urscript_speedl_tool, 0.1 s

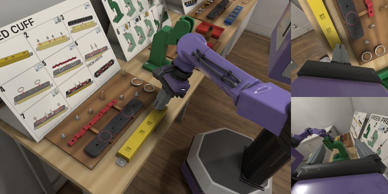R 154 299 964, -43 7 -90, -87 22 44, 94. L 97 525 487, -31 94 -13, -39 0 92, 3. Camera 574, 7 71 70, 100 -10 0

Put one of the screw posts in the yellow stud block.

speedl(in_tool([0.000, 0.000, 0.000, 0.00, 0.00, 0.00]), a=5) # right
rq_move(0) # right
speedl(in_tool([-0.008, 0.001, 0.024, 0.00, 0.00, 0.00]), a=5) # left
rq_move(255) # left
